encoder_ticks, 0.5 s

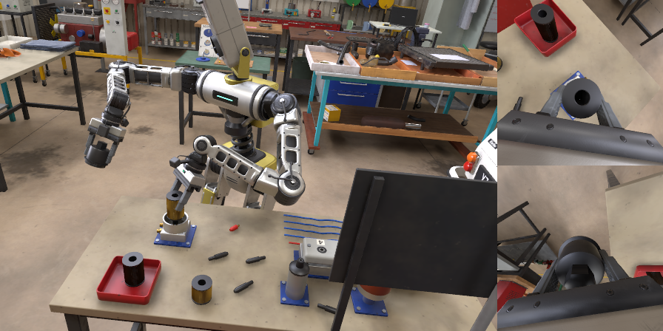R joints 91 63 -93 119 -116 75 -151, 478 -260 191, 46 -5 -89, -44 85 -28, 69. L joints 50 35 -61 122 -139 91 51, 437 82 137, 46 -17 -87, -34 -94 0, 54. Torso joints 454. Base. Camera 1097 807 822, -72 -50 -49, -60 80 7
3080,2763,987,3400,727,2901,331,69,2623,2445,1354,3441,464,3084,2623,54,454,0,0,2048

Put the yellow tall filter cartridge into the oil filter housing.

3081,2763,987,3401,727,2902,332,59,2571,2452,1321,3411,401,3021,2622,44,454,0,0,2048
